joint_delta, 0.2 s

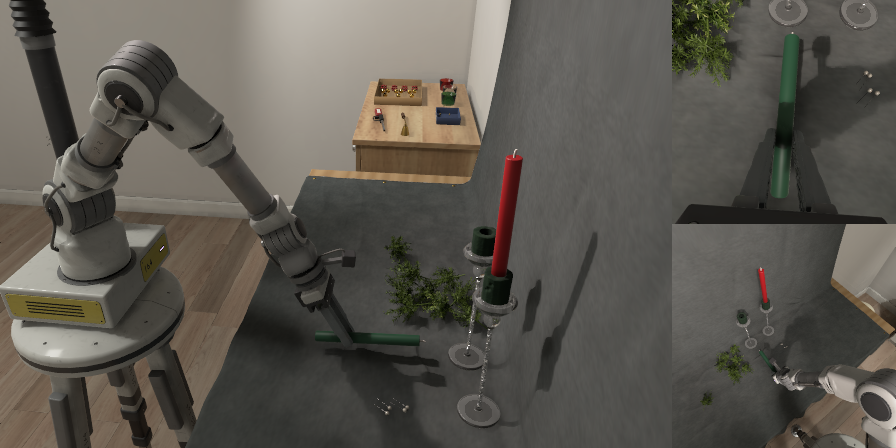R joints 30 39 30 121 71 -14 95, 533 -39 40, 46 0 -89, 0 -100 0, 20. Torso joints 265. Camera 625 -811 729, -12 86 -50, 99 14 -1

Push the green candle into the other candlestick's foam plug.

R588472599541364457614480
